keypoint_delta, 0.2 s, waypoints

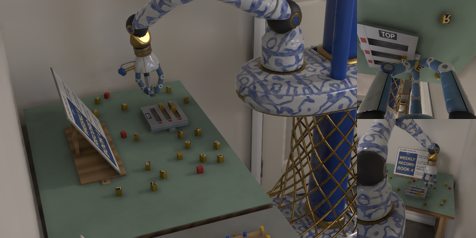R -134 913 1799, 12 99 6, -1 -6 100, 14, tips 0 -13 145, 15 7 146, -14 6 146. Base. Camera 990, -2 50 87, 100 5 0

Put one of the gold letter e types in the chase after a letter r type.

R519508464516497519508500490t500500500i496499499m504500499 B500500500
